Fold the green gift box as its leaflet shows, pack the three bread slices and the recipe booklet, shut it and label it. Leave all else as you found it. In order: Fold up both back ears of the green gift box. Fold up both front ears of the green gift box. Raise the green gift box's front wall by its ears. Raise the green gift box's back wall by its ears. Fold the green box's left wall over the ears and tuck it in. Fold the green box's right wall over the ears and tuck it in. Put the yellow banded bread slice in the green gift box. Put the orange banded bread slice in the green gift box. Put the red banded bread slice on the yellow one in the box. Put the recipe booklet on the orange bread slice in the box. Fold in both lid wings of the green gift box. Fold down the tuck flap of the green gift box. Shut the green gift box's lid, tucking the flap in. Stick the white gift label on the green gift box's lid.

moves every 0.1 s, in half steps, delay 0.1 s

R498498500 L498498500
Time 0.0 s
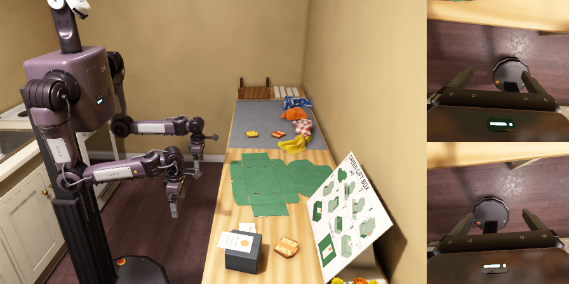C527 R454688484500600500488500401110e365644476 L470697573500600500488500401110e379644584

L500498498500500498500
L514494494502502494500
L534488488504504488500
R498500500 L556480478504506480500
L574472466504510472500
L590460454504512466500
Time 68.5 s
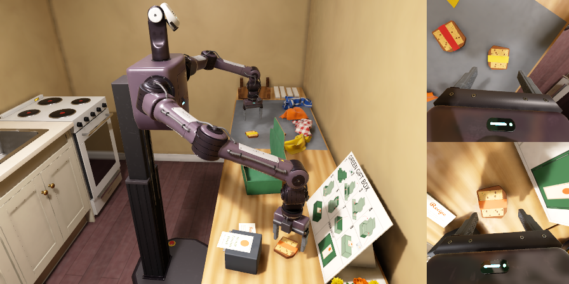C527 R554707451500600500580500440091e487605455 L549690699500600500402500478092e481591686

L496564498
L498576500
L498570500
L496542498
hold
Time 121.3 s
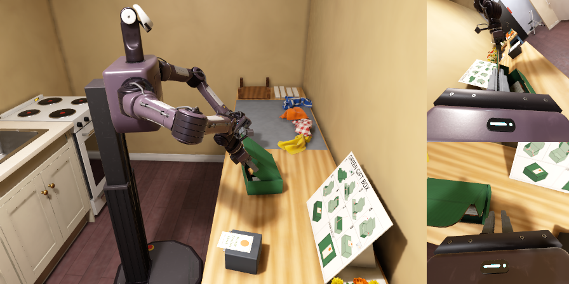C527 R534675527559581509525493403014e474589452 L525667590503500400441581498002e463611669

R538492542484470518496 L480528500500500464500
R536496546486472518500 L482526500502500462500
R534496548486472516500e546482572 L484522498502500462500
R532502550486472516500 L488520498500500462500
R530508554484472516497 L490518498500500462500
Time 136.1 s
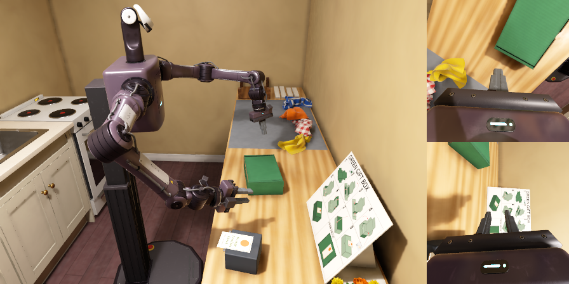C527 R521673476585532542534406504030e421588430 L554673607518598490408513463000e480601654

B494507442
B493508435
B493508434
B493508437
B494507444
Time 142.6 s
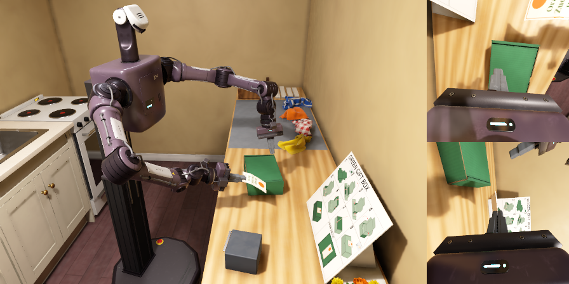C527 R522678517593528524529404497000e420616446 L556673556514598484401514498000e503601626

R540498602500494502500e562526554
R540498602500492500500e560526560
R540498602500492500500e556522562
R540498602500492502500e554520568
R538498602500494502500e550518572
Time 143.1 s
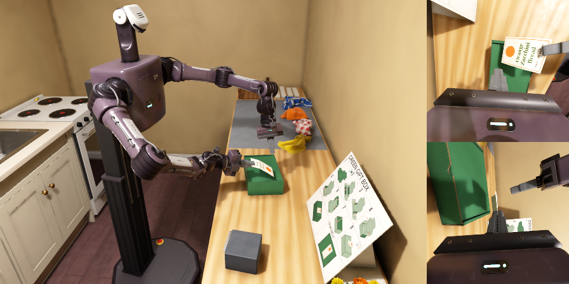C527 R534678545591528530530405499000e437623461 L556673556514598484401514498000e503601626

R534498594500494500500e544516572
R520498558500496500500
hold
R496498496
hold
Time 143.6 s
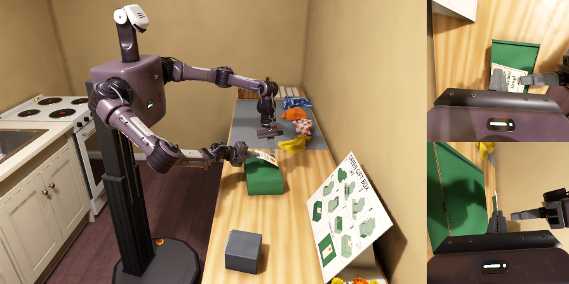C527 R541678561590529533531405500000e446627475 L556673557514598484401513498000e503601626

hold
hold
R498498498
hold
hold
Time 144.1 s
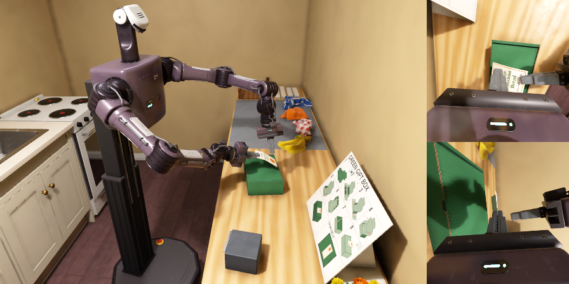C527 R541678561590529533531405500000e446627474 L556673556514598484401513498000e503601626

hold
R494518494500502500500
R490536490498504500500 L496504502502500500500
R484538494 L498534514510500506500e506492470
R482530498500502500500 L498564528518502512500e506498450
R486526498 L500574530520502512500e502510440
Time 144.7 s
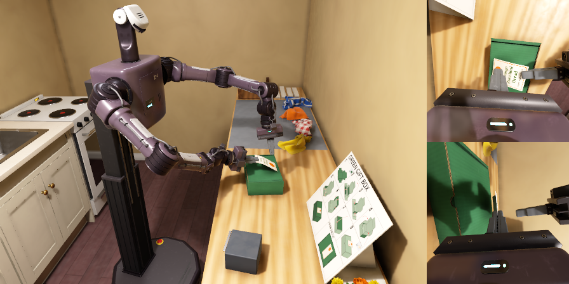C527 R539684560590530532531405500000e445629476 L556676558512599487401511499000e503600624

R486528498 L498574524516502510500
R488524498 L498566514510500506500
R488518500 L496556508
R492510500 L496542502502500500500
R496502500500500498528 L496528502
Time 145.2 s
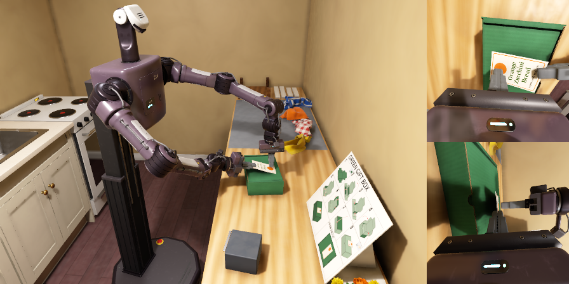C527 R536691559590530531531405500000e443633478 L556696563503600499400503500000e503605613

L496512500
hold
hold
hold
hold
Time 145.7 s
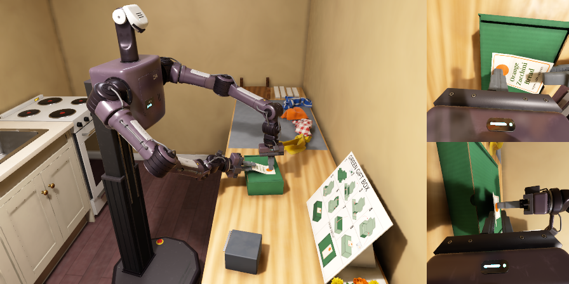C527 R536692559591529531530405500021e443633479 L556699563503600500400503501000e502606611

hold
hold
hold
R486494494
R472488490
R464482486
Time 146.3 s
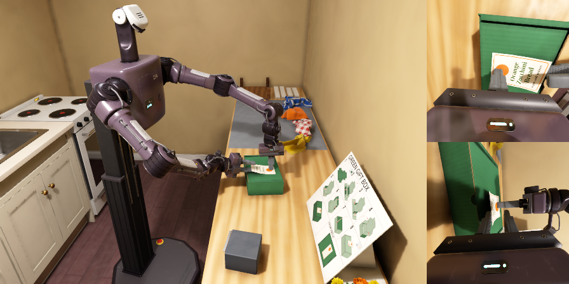C527 R534691559590529531531405500028e442633478 L556699563503600500400503501000e502606610

R460478484
R450472482e488482462
R442464480 L496502500500500500514
R440460478 L494482500
R444462478 L488460500500500500523
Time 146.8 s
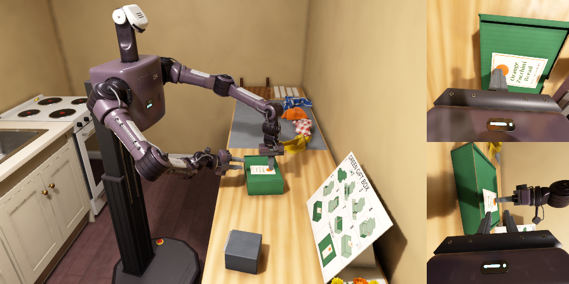C527 R521684554590529531531405500028e438630468 L556698563503600500400503501000e502606610

R464474486500500500500 L468462502
L446480502500500498521e500494544
L436494502e500494540
L440502502e500492528
L458518500500500502500e498500510
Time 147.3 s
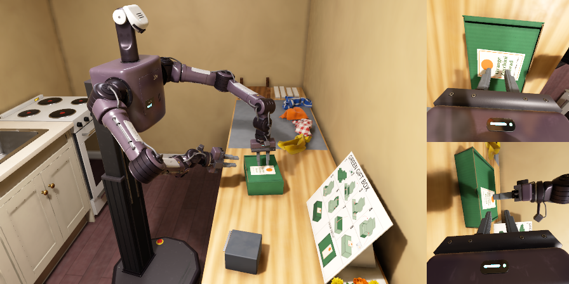C527 R515679551590530531531405500028e435627462 L545693563504600500400504501030e503604621

L478530500
L490530498
L494524500
L498512500
hold
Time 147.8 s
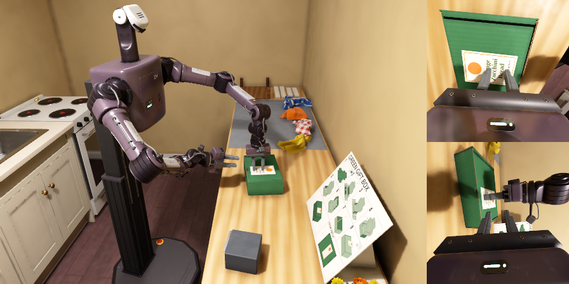C527 R515679551590529531531405500028e435627462 L541699563503600500400503501030e502606623

hold
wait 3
L498506502
L498508502
hold
hold
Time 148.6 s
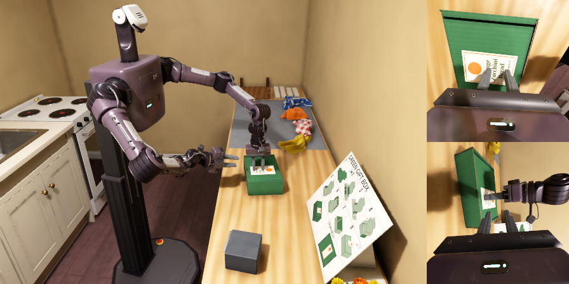C527 R515679551590529531531405500028e435627462 L541699563503600500400503501030e502606622

R492484484500500500518 L496474502500500500503
R484470466500500500536 L494440506500500498514e506466518
R480464460 L484420518e508440534
R478464460500500498540 L466424536500500500533e504430546
R478464462500500498540 L456432550e496426556
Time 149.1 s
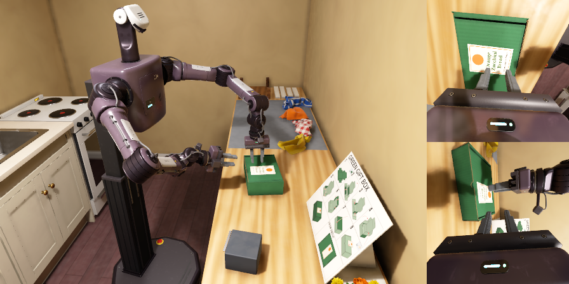C527 R512674544590530531531405500033e432623456 L539687566504600500400504501041e503599627

R480464462500500500540 L452440560500500500533
R482464462500500500540e484480480 L450444562e480430562
R484468464500500500532e474466468 L450446562500500502524e476418554
R490480476 L450444562e468430556
L452448556e466456554
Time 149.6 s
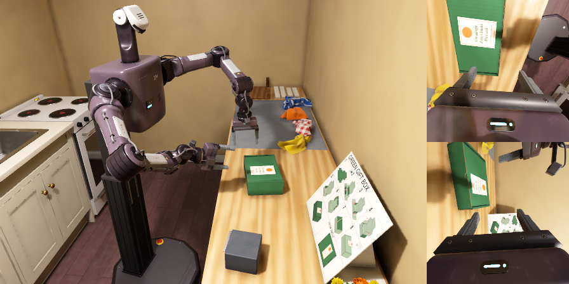C527 R507664534590529531531405500092e424615446 L526671582504600500400504501100e498579645

L470470536
R498500502 L490488512
hold
hold
hold
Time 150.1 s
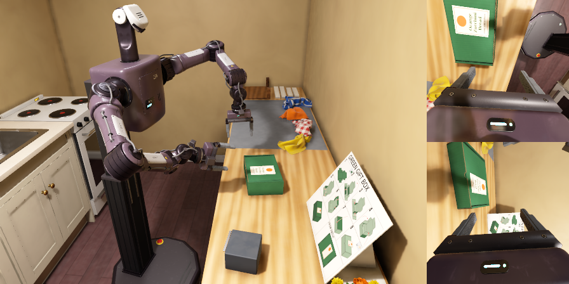C527 R507665534590530531531405500100e423613446 L521665589503600500400503501101e493573654

hold
R494498502
L496498502
R496500500
L498498500
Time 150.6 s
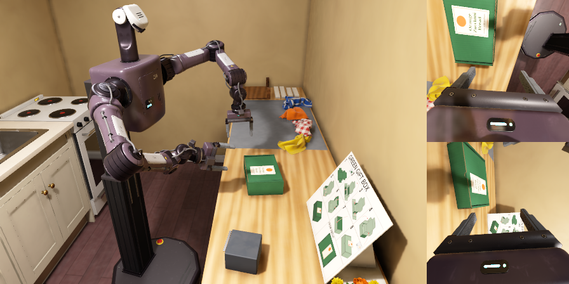C527 R507664534590529531531405500100e423614446 L521665589503600500400503501101e493573654

hold
hold
hold
hold
hold
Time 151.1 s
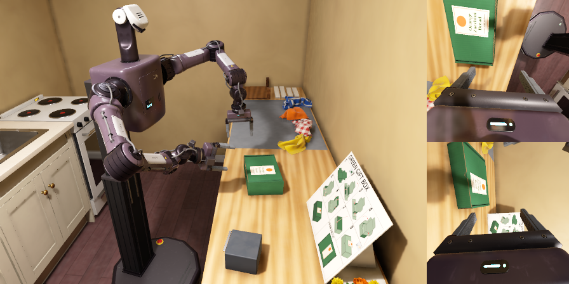C527 R507665534590529531531405500100e423614446 L521665589503600500400503501101e493573654

R498498500
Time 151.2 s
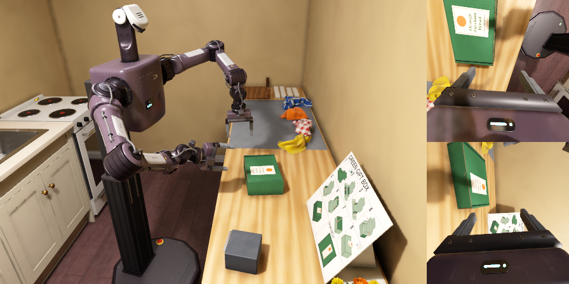C527 R507665534590529531531405500100e423614446 L521665589503600500400503501101e493573654

done
